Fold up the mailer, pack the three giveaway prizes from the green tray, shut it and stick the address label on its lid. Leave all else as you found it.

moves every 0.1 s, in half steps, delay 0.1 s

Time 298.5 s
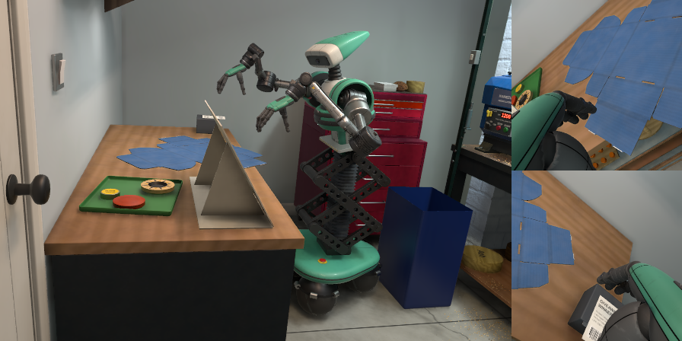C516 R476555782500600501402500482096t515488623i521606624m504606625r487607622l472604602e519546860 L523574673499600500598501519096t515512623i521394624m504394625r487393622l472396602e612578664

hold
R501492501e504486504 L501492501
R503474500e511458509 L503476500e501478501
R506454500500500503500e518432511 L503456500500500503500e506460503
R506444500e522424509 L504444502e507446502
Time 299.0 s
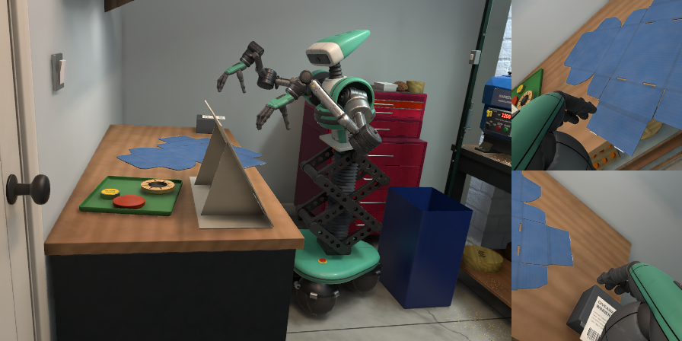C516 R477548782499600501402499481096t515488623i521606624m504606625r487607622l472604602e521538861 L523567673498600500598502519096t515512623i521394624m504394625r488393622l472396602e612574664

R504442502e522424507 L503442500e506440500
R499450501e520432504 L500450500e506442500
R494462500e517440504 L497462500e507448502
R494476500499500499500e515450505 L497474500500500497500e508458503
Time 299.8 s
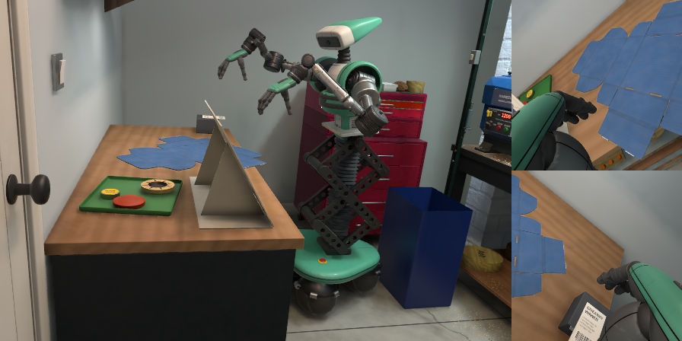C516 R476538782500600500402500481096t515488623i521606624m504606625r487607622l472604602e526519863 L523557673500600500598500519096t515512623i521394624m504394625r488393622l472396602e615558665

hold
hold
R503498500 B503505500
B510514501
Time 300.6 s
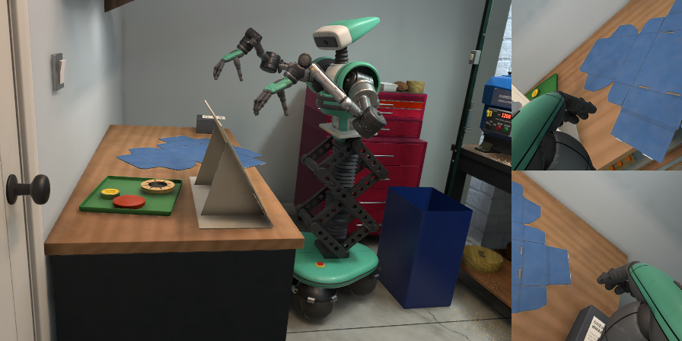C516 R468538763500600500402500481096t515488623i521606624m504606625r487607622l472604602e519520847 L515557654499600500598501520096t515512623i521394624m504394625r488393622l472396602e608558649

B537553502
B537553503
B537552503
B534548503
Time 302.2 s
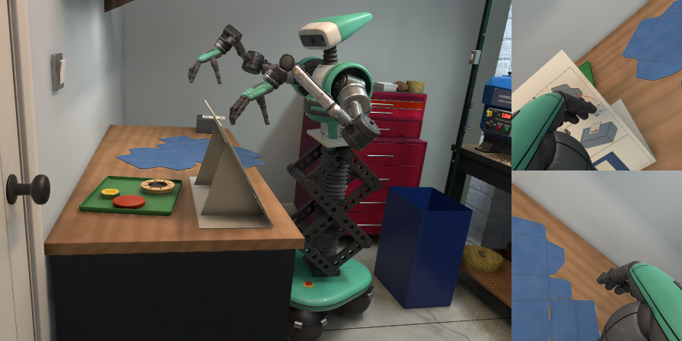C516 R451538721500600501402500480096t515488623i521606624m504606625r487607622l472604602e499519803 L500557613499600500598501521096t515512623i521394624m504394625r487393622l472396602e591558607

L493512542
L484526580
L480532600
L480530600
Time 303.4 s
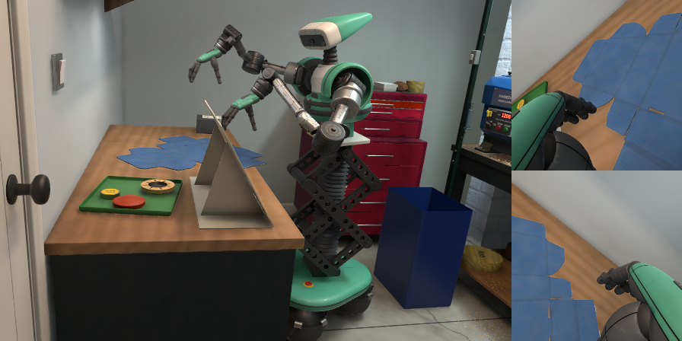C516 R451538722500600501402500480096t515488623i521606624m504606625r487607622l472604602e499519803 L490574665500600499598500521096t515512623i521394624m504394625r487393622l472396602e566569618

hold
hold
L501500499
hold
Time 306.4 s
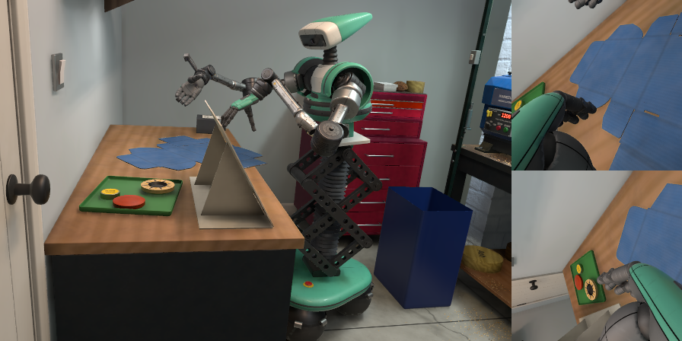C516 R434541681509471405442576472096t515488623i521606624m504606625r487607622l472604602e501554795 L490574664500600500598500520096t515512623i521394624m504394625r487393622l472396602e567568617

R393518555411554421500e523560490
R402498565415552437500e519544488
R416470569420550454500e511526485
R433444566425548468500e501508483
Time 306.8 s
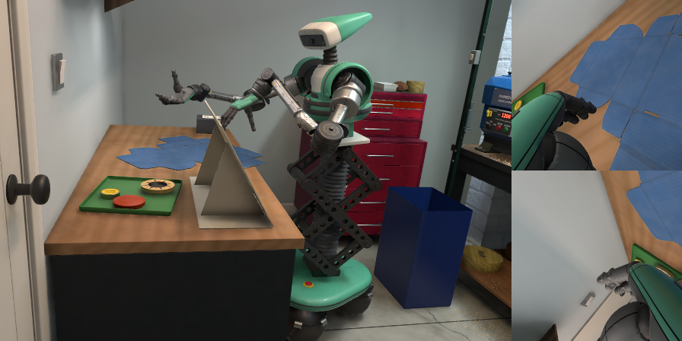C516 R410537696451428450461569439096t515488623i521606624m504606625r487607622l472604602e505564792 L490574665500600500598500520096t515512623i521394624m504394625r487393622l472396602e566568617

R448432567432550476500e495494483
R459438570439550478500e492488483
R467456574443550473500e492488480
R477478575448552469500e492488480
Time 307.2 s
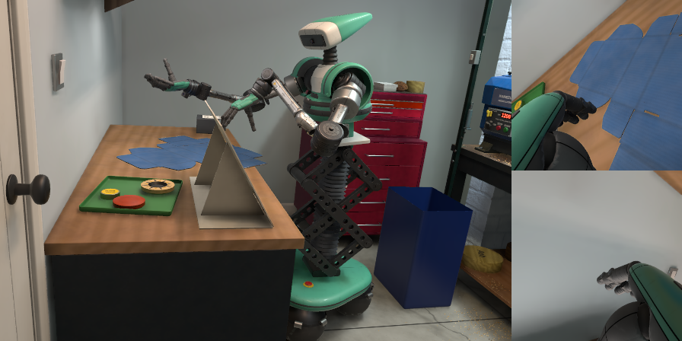C516 R401527711432427498449549429096t515488623i521606624m504606625r487607622l472604602e503562788 L490574664500600500598500520096t515512623i521394624m504394625r487393622l472396602e566568617

R487502572452550463500e492486480
R494528565453548451500e493486477
R499556550445540440500e491482473
R499582517432522432500e493482469
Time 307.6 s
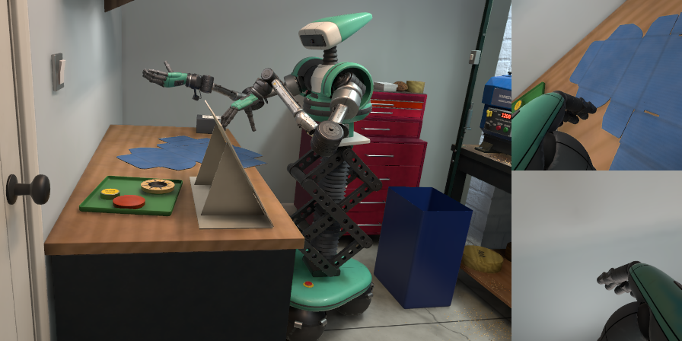C516 R398537727418468548442542430096t515488623i521606624m504606625r487607622l472604602e502560784 L490574665500600500598500520096t515512623i521394624m504394625r487393622l472396602e566568617

R492590483419506436500e493480469
R489590458411498438500e493482471
R491582457411500441500e493482477
R497574473419506444500e493480490
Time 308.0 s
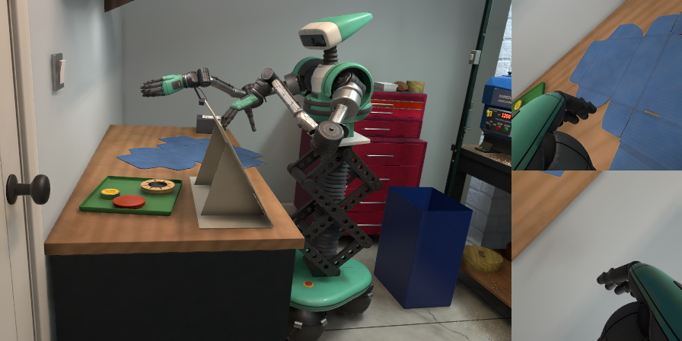C516 R396556721418529550454519413096t515488623i521606624m504606625r487607622l472604602e500556778 L490574664500600500598500520096t515512623i521394624m504394625r487393622l472396602e566568617

R501570499433514445500e494478503
R506566524449518444500e492480512
R511560542460520444500e492480518
R518552549468522448500e492480524
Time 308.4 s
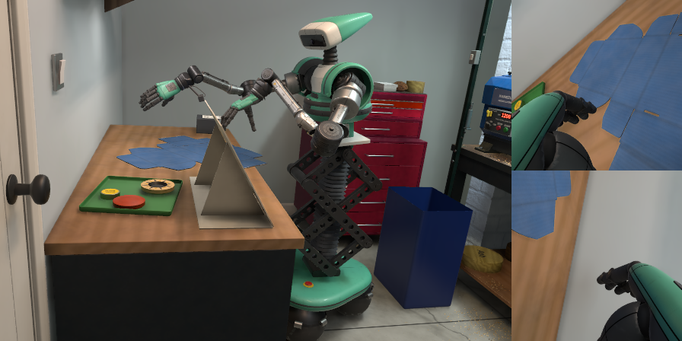C516 R398572724445574537447503415096t515488623i521606624m504606625r487607622l472604602e499552779 L490574665500600500598500520096t515512623i521394624m504394625r487393622l472396602e566568617

R522542550471522451500e495478524
R523532546474520454500e496482522
R524520541475518458500e496482520
R525516534478516464500e496486520
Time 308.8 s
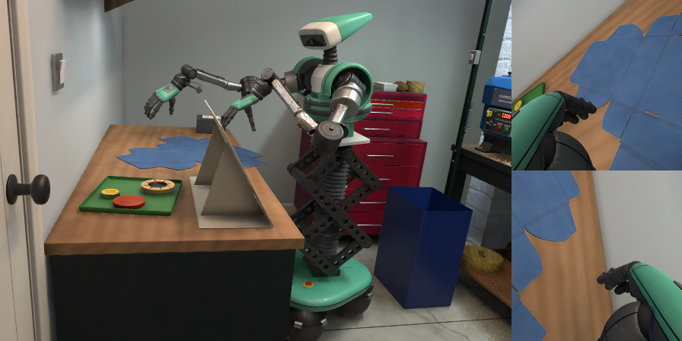C516 R404580733478594527436507423096t515488623i521606624m504606625r487607622l472604602e498548784 L490574665500600500598500520096t515512623i521394624m504394625r487393622l472396602e566568617

R523508528480514467500e499484517
R520504522483512472500e498486513
R518500519484510477500e497490511
R515498516487508480500e498490510
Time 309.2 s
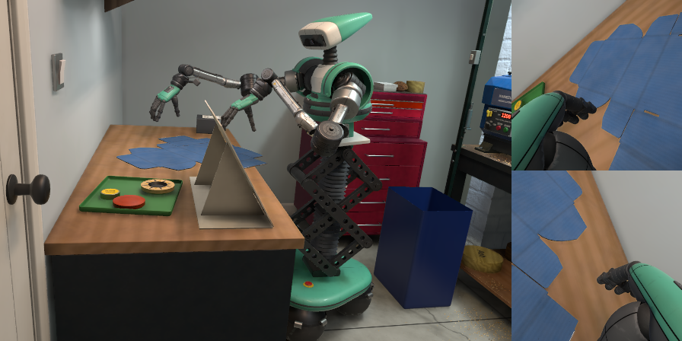C516 R409582738499599515431510428096t515488623i521606624m504606625r487607622l472604602e497545788 L490574665500600500598500520096t515512623i521394624m504394625r487393622l472396602e567568617

R511498512489506485500e498492507
R508498509493504490500e500494506
R504496504495502494500
hold
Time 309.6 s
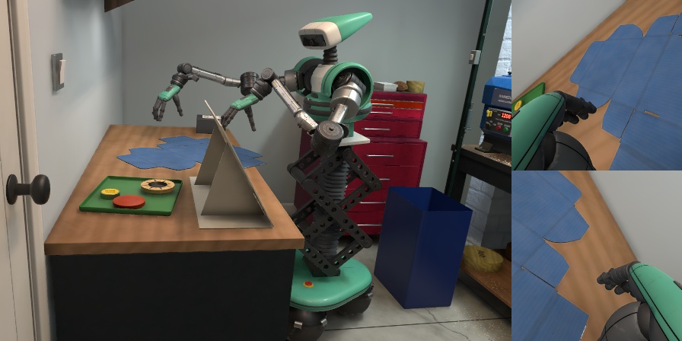C516 R412582740508599509430512430096t515488623i521606624m504606625r487607622l472604602e497544789 L490574665500600500598500520096t515512623i521394624m504394625r487393622l472396602e567568617

R501498499
hold
hold
R501524501 L503514494502486496500
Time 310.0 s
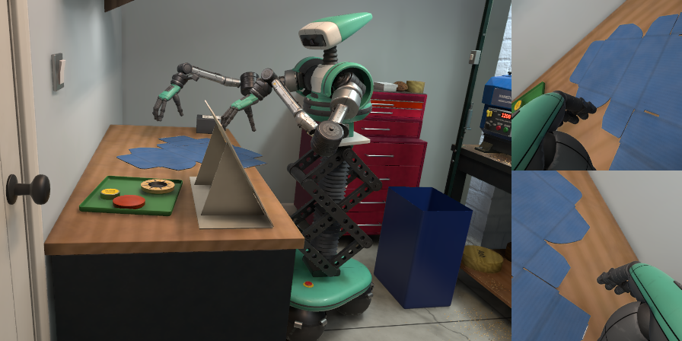C516 R412582739508599508430512430096t515488623i521606624m504606625r487607622l472604602e497544789 L490574664500600500598500521096t515512623i521394624m504394625r488393622l472396602e567568617

R500548500501500499500 L506528489503472494500
R499562501 L506536486503466494500
R500554500 L503536486503468494500
R501534501 L503536486503468494500
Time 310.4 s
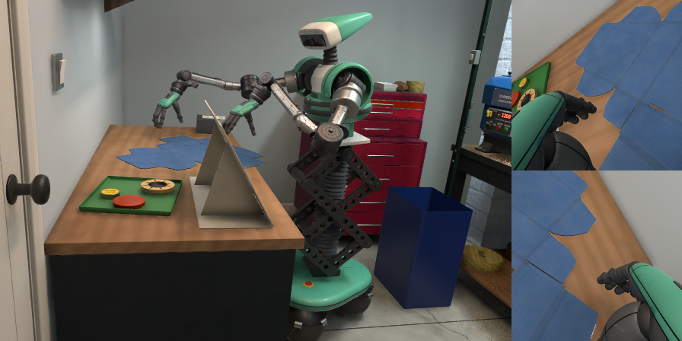C516 R412592740509599509430513430096t515488623i521606624m504606625r487607622l472604602e498548788 L491581662504600503591496541096t515512623i521394624m504394625r487393622l472396602e567570619

R500512500 L506534486503468494500
R500500500 L506534486502468493500
L506536486502468493500
L506536486503466494500
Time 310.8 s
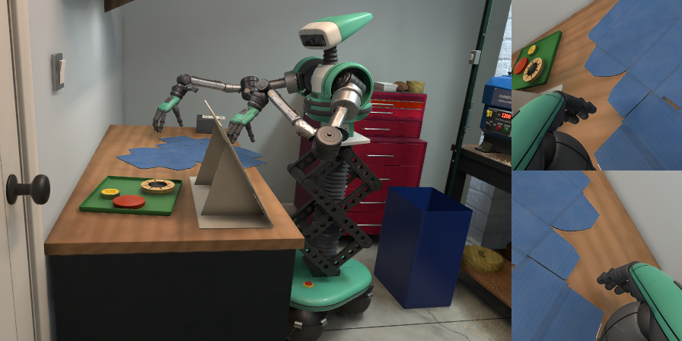C516 R412594740509599509430513430096t515488623i521606624m504606625r487607622l472604602e498549788 L492588659507600506579491560096t515512623i521394624m504394625r487393622l472396602e567573621

L505534487503468494500
L503520492502480496500
L502506496
hold
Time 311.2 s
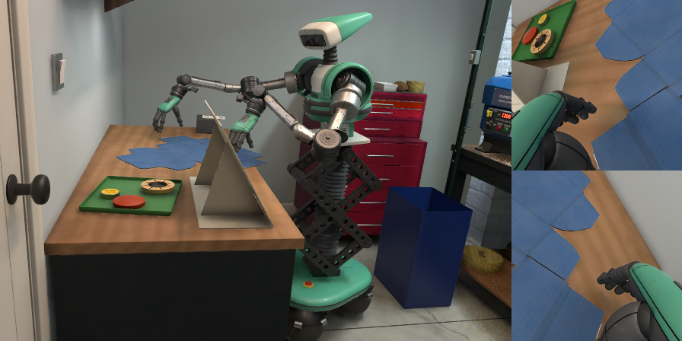C516 R412594740509599509430513430096t515488623i521606624m504606625r487607622l472604602e498549788 L493593657509599509569488572096t515512623i521394624m504394625r487393622l472396602e568576623

hold
R501528499 L500530503500502500500
R503556497 L498558507
R506560500 L501562507
R504540504 L503542506
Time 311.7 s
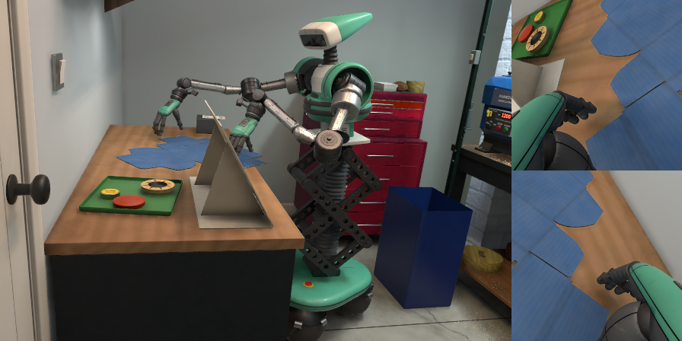C516 R412603739509599509430513430096t515488623i521606624m504606625r487607622l472604602e499553787 L492602658509599509569487571096t515512623i521394624m504394625r487393622l472396602e571578623

R514520515 L512520510500502500500
R527508527 L519508515500506500500
R545508540501506499500 L514506503501518499500e519488480
R560506545501512499500m500497501e534530593 L505506487503532497500m500505502
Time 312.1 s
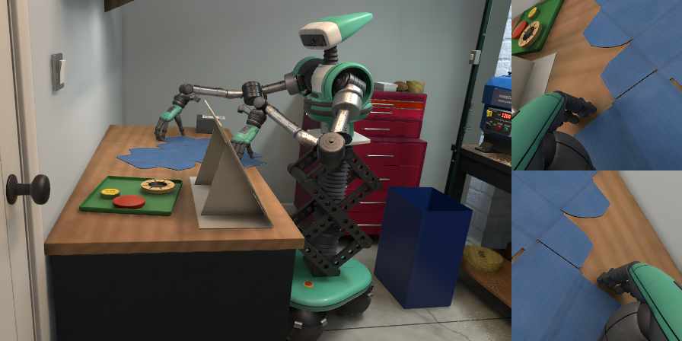C516 R417604744508599508429511431096t515488623i521607624m504609624r487607622l472604602e503558797 L495604660508599507573489567096t515512623i521394624m504389624r488393622l472396602e574577622

R570506544503518497500m500496501e541524595 L500506479503540497500m501506502
R576506542502522496500m500495501 L497506479503542497500
R575506537502524496500 L497508481503542497500m502501501
R575506537502524496500m500495501 L498506486503540497500m502498501
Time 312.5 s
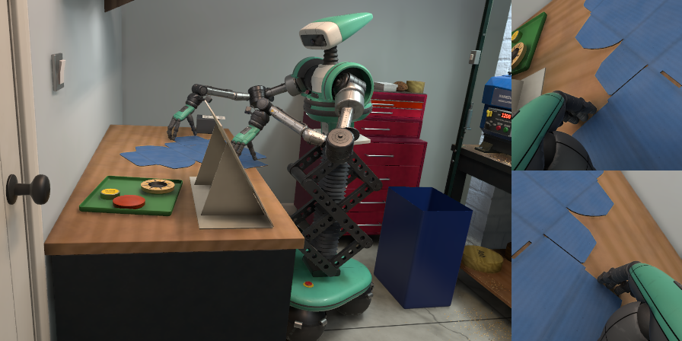C516 R430604751508599507421510440096t515488623i521607624m504608625r487607622l472604602e512562815 L495604656510599505587489547096t515512623i521394624m503398626r488393622l472396602e580571615

R573506536502526496500i500498501 L503508494502540496500m502496500
R575508534502526496500 L506502500502540496500m502494500
R576508533503526494500 L497478503503528497500m502493500
R579508533502526493500m500495501 L486454499m502495500
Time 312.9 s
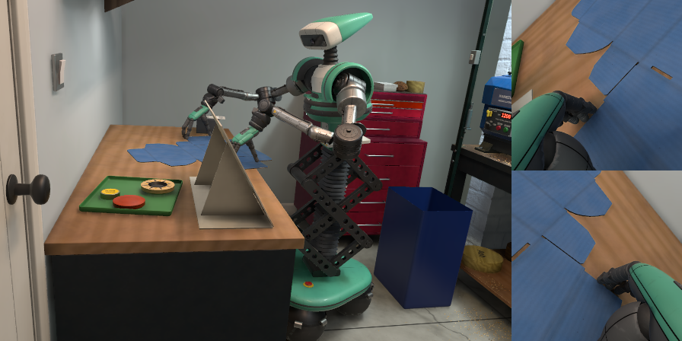C516 R445604757508600505411510455096t515488623i521606624m504607625r487607622l472604602e522562829 L495603654512599502597488522096t515512623i521394624m504395626r488393622l472396602e583567612

R576508533502524493500m500495502 L487458498m500499500
R571508530503522494500
R561508522503518494500m500494502 L500498500m499502500
R552508518502514493500
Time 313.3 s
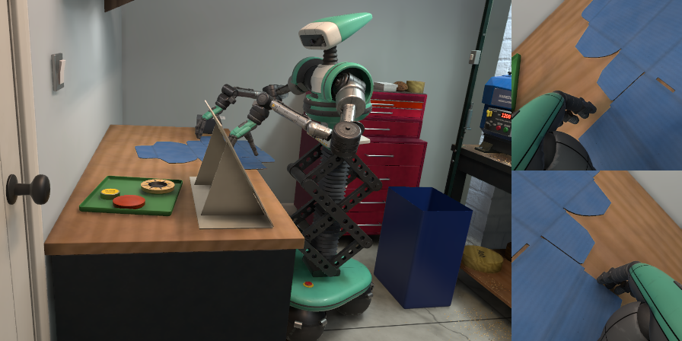C516 R459604763509600503405510469096t515488623i521606624m504609625r487607622l472604602e530559838 L493597654512599503597488520096t515512623i521394624m505393626r487393622l472396602e581566612

R546508515502510493500
R546510515502510493500m500493501
R546510515500510494500m500492501e519476521
R543504515500510494500
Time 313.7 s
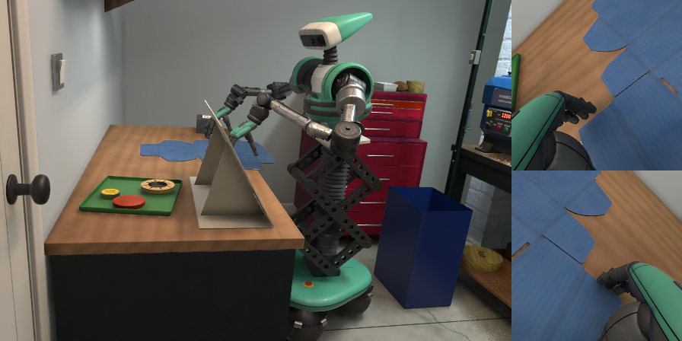C516 R468604765510599502403510477096t515488623i521606624m504608625r487607622l472604602e534555842 L493597654512599503597488520096t515512623i521394624m504394626r487393622l472396602e581566612

R522480509503508494500m500492502
R499456501
R489458497500500497500i500501500m500501500
Rm500505499
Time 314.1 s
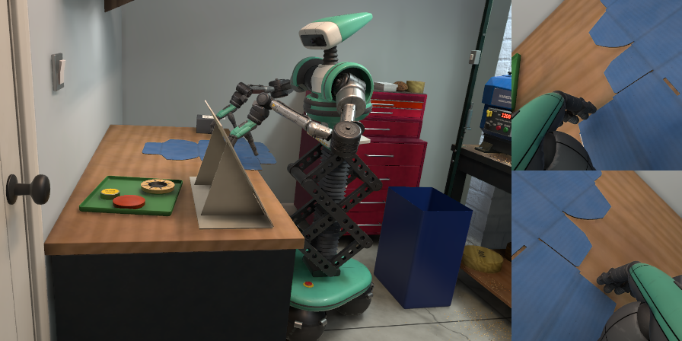C516 R471598766511599503403512481096t515488623i521605625m504600627r487607622l472604602e534552843 L493597654512599503597488520096t515512623i521394624m504394626r487393622l472396602e581566612

hold
Rm500504499
R500498500 L494496500
R492486497500506500500 L469484493500506500500
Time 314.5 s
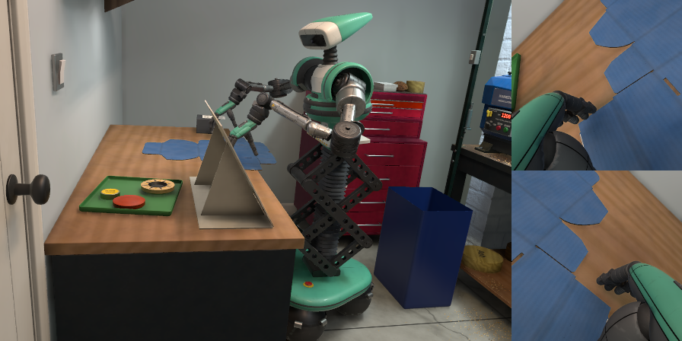C516 R471597766512599502403512480096t515488623i521604625m504606625r487607622l472604602e534552843 L493597654512599503597488520096t515512623i521394624m504394626r487393622l472396602e581566612

R485474495500510500500 L447474489500510500500
R487478495500508500500 L457480491500508500500
L483492496
hold
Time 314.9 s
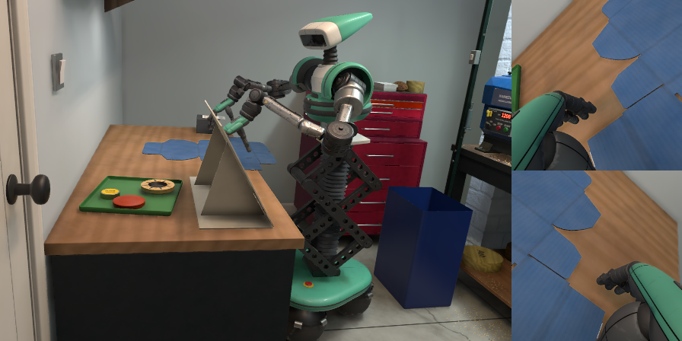C516 R469594766512599502402512485096t515488623i521604625m504607625r487607622l472604602e532553841 L485594652513599502598487515096t515512623i521394624m504394626r487393622l472396602e574567614

hold
hold
hold
R500530500 L499530499
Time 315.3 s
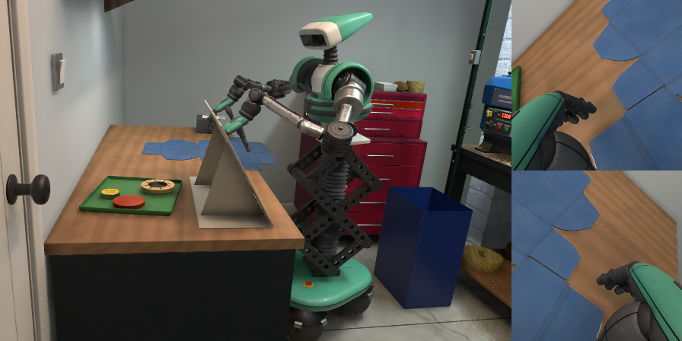C516 R469594766512599502402512485096t515488623i521604625m504607625r487607622l472604602e532553841 L485593652512599502598488515096t515512623i521394624m504394626r487393622l472396602e574567614

R501554499 L499556499
R503556497 L503560500
R504538499 L507542502
R514520503 L520522504
